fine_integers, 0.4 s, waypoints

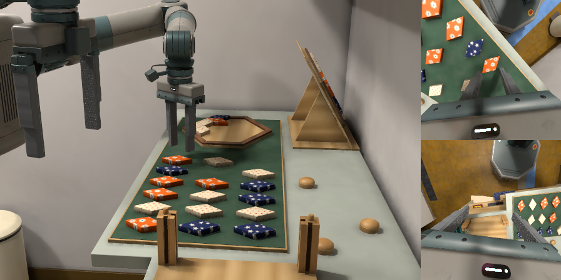R 475 -217 263, 0 0 -100, 0 100 0, 128. L 407 336 59, 0 1 -100, -93 36 0, 52. Base. Camera 940 -812 500, -35 88 -32, 93 37 0
47455,-21672,26312,-1,-31381,8,12800,40711,33602,5901,-17812,25833,57,5177,0,0,0

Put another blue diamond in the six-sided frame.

47479,-21722,26311,-2,-31374,-2,12800,41873,25302,4998,-11348,29328,43,5177,0,0,0
